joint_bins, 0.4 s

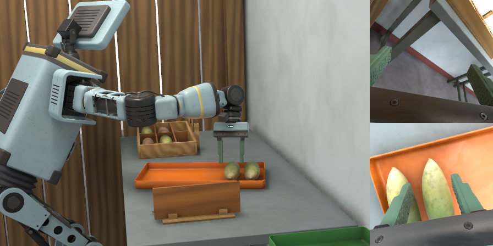R joints 108 83 -74 79 -106 102 123, 410 -677 80, -19 -22 -96, -78 63 1, 56. L joints -39 0 34 142 -68 56 -59, 199 264 -6, 77 -58 -27, -36 -75 56, 110. Torso joints 344. Base. Camera -596 -2115 585, 49 84 -21, 86 -51 -5

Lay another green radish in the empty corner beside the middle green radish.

113 127 123 128 131 108 134 129 128 128 128 128 128 128 128 255 128 128 128 128
